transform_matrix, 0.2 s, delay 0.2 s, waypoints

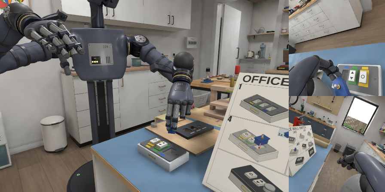R 638 -118 302, 28 42 -86, 86 28 42, 96, tips 15 -12 123, 21 106 124, 4 106 125, -13 107 122, -28 104 102. L 620 162 98, -1 -7 -100, -85 52 -3, 41, tips 15 -18 124, 24 -74 126, 6 -74 125, -10 -43 56, -22 -42 51. Base. Camera 1099 -92 315, -92 31 -23, 32 95 -2
right matrix: -0.425 0.860 0.283 0.638 0.860 0.285 0.425 -0.118 0.285 0.424 -0.860 0.302; gripper: 0.096; thumb: 0.015 -0.012 0.123; index: 0.021 0.106 0.124; middle: 0.004 0.106 0.125; ring: -0.013 0.107 0.122; little: -0.028 0.104 0.102
left matrix: -0.525 -0.851 -0.009 0.620 -0.849 0.525 -0.070 0.162 0.064 -0.029 -0.998 0.098; gripper: 0.041; thumb: 0.015 -0.018 0.124; index: 0.024 -0.074 0.126; middle: 0.006 -0.074 0.125; ring: -0.010 -0.043 0.056; little: -0.022 -0.042 0.051
base: 0.000 0.000 0.000

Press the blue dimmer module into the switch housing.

right matrix: -0.425 0.860 0.283 0.638 0.859 0.285 0.425 -0.118 0.285 0.424 -0.860 0.301
left matrix: -0.828 -0.559 -0.053 0.653 -0.553 0.828 -0.095 0.140 0.097 -0.049 -0.994 0.092; gripper: 0.027; thumb: 0.016 -0.031 0.122; index: 0.023 -0.067 0.125; middle: 0.007 -0.069 0.124; ring: -0.010 -0.043 0.055; little: -0.021 -0.042 0.051
